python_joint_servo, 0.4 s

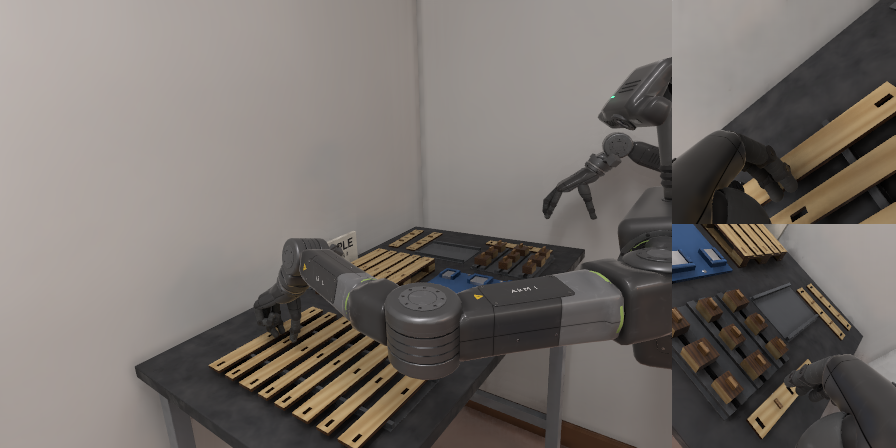R joints 113 110 -78 122 102 -76 -4, 338 -449 128, 0 0 -100, 95 30 0, 96, tips 15 -12 123, 21 106 124, 4 106 125, -13 107 122, -28 104 102. L joints 98 52 -83 71 73 -60 23, 677 370 39, 0 0 -100, -100 -1 0, 29, tips 15 -25 124, 24 -69 125, 6 -69 125, -10 -40 66, -21 -39 60. Torso joints 171. Base. Camera 14 907 502, 65 -71 -27, -75 -66 -8
right.servo_j([1.972, 1.925, -1.356, 2.123, 1.786, -1.326, -0.078])
right.gripper.move(0.096)
right.move_thumb(0.015, -0.012, 0.123)
right.move_index(0.021, 0.106, 0.124)
right.move_middle(0.004, 0.106, 0.125)
right.move_ring(-0.013, 0.107, 0.122)
right.move_little(-0.028, 0.104, 0.102)
left.servo_j([1.706, 0.899, -1.446, 1.242, 1.279, -1.038, 0.402])
left.gripper.move(0.029)
left.move_thumb(0.015, -0.025, 0.124)
left.move_index(0.024, -0.069, 0.125)
left.move_middle(0.006, -0.069, 0.125)
left.move_ring(-0.010, -0.040, 0.066)
left.move_little(-0.021, -0.039, 0.060)
torso.move(0.171)
base.move(0.000, 0.000, 0.000)

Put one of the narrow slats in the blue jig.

left.servo_j([1.677, 0.902, -1.452, 1.244, 1.267, -1.006, 0.410])
left.move_thumb(0.015, -0.025, 0.125)
left.move_middle(0.006, -0.069, 0.124)
left.move_ring(-0.010, -0.040, 0.067)
left.move_little(-0.021, -0.039, 0.059)
